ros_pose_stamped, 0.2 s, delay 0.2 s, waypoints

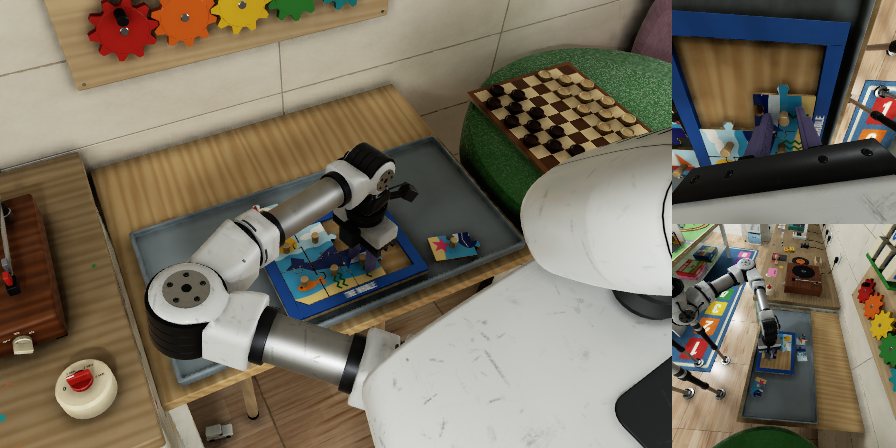R 609 -95 760, -1 0 -100, -99 -14 1, 32. Base. Camera 94 321 1635, 53 -37 -76, -55 -83 2
pose: {position: {x: 0.6088, y: -0.0954, z: 0.7600}, orientation: {x: 0.756, y: -0.655, z: -0.004, w: 0.005}}
gripper: {position: 0.0323}
base: {forward: 0.0000, left: 0.0000, turn_left: 0.000}

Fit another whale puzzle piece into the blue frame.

pose: {position: {x: 0.6114, y: -0.0954, z: 0.7744}, orientation: {x: 0.756, y: -0.654, z: -0.004, w: 0.005}}
base: {forward: 0.0006, left: -0.0005, turn_left: 0.000}
